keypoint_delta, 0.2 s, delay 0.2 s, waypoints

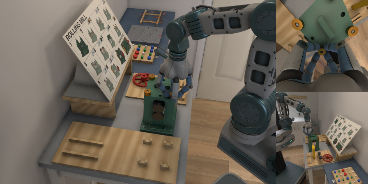R 134 675 815, 0 100 0, 100 0 -7, 23, tips 0 -22 157, 20 0 157, 0 20 157, -21 0 158. Base. Camera 849, 0 63 77, 100 0 0

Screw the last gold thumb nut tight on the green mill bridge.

R500500500500499476500499525t500497500i503500500m500503500r497500500 B500500500
